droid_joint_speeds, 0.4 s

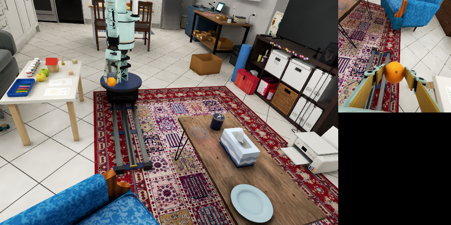R joints -52 73 127 2 -55 169, 484 555 126, 39 43 -81, 85 -52 13, 72. Torso joints 161. Base. Camera 1310 1867 887, -64 -52 -56, -68 72 12

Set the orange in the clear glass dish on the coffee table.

[0.00, 0.00, 0.00, 0.00, 0.00, 0.00, 0.60, 0.000, 0.163, 0.271, 0.508]
